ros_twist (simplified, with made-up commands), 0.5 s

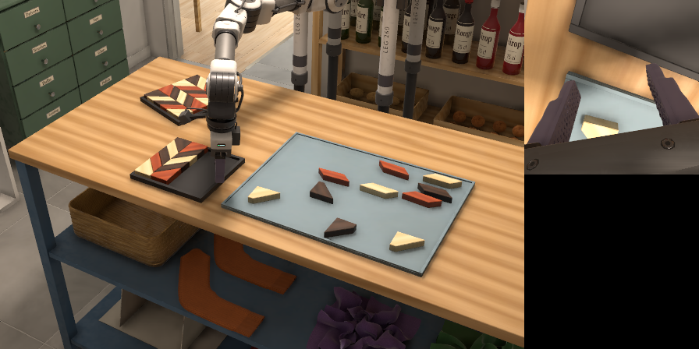R 919 49 76, 1 -9 -100, -82 -56 4, 63. Base. Camera 2058 855 1009, -71 -43 -56, -50 86 -2

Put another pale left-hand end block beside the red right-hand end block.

twist: {linear: {x: -0.033, y: 0.150, z: -0.026}, angular: {x: 0.03, y: -0.07, z: -0.95}}
gripper: {position: 0.063}
cmd_vel: {linear: {x: 0.000, y: 0.000}, angular: {z: 0.000}}
